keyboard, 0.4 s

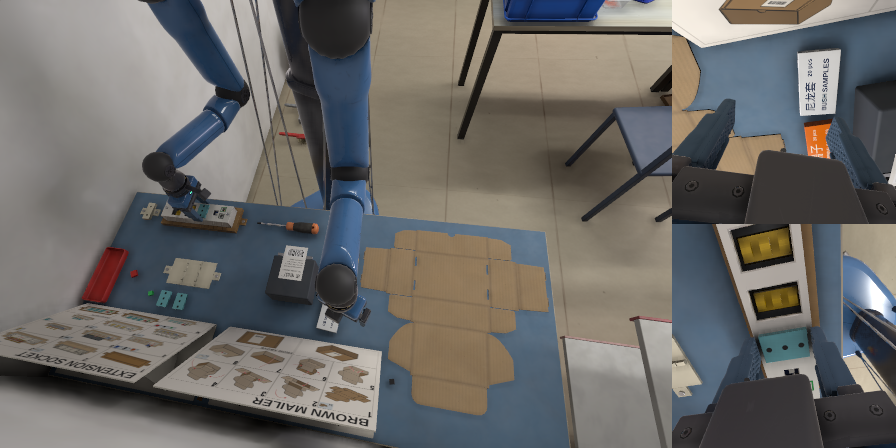R -513 858 496, 0 100 0, 16 0 99, 53. L -60 814 169, 0 100 0, -87 0 50, 94. Base. Camera 921, -9 89 44, 99 10 0

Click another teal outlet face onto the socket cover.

R> r4 s1
